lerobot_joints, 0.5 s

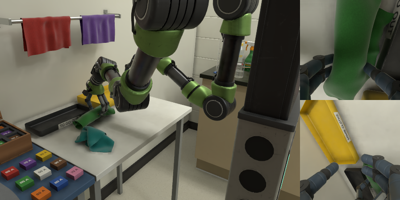R joints 5 -4 125 -11 -47 -158, 589 -272 171, 57 0 -82, -77 34 -54, 39, tips 0 -29 146, 12 28 146, -12 28 147. L joints -33 35 64 -25 -68 -139, 641 -98 49, -2 0 -100, 100 8 -2, 46, tips 0 31 145, 12 -32 146, -12 -32 146. Torso joints 660. Base. Camera -184 681 549, 52 -77 -37, -83 -56 2
{"right_j1.pos": 4.7, "right_j2.pos": -4.3, "right_j3.pos": 124.9, "right_j4.pos": -11.4, "right_j5.pos": -47.4, "right_j6.pos": -158.0, "right_grip.pos": 31, "right_thumb_x.pos": 0.0, "right_thumb_y.pos": -28.8, "right_thumb_z.pos": 145.6, "right_index_x.pos": 11.5, "right_index_y.pos": 27.5, "right_index_z.pos": 146.4, "right_middle_x.pos": -11.5, "right_middle_y.pos": 27.7, "right_middle_z.pos": 146.7, "left_j1.pos": -33.4, "left_j2.pos": 34.6, "left_j3.pos": 63.5, "left_j4.pos": -24.8, "left_j5.pos": -67.5, "left_j6.pos": -138.7, "left_grip.pos": 36, "left_thumb_x.pos": 0.0, "left_thumb_y.pos": 31.0, "left_thumb_z.pos": 144.9, "left_index_x.pos": 11.5, "left_index_y.pos": -32.0, "left_index_z.pos": 146.4, "left_middle_x.pos": -11.5, "left_middle_y.pos": -31.5, "left_middle_z.pos": 146.2, "t1.pos": 660.4, "forward.pos": 0.0, "left.pos": 0.0, "turn_left.pos": 0.0}

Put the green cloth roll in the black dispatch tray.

{"right_j1.pos": 4.7, "right_j2.pos": -4.3, "right_j3.pos": 124.9, "right_j4.pos": -11.4, "right_j5.pos": -47.4, "right_j6.pos": -158.0, "right_grip.pos": 31, "right_thumb_x.pos": 0.0, "right_thumb_y.pos": -28.4, "right_thumb_z.pos": 145.6, "right_index_x.pos": 11.5, "right_index_y.pos": 27.7, "right_index_z.pos": 146.3, "right_middle_x.pos": -11.5, "right_middle_y.pos": 27.1, "right_middle_z.pos": 146.7, "left_j1.pos": -33.4, "left_j2.pos": 34.6, "left_j3.pos": 63.6, "left_j4.pos": -24.8, "left_j5.pos": -67.6, "left_j6.pos": -138.7, "left_grip.pos": 24, "left_thumb_x.pos": 0.0, "left_thumb_y.pos": 18.6, "left_thumb_z.pos": 142.4, "left_index_x.pos": 11.5, "left_index_y.pos": -21.5, "left_index_z.pos": 144.6, "left_middle_x.pos": -11.5, "left_middle_y.pos": -20.8, "left_middle_z.pos": 144.2, "t1.pos": 660.4, "forward.pos": -0.2, "left.pos": -0.2, "turn_left.pos": 0.0}
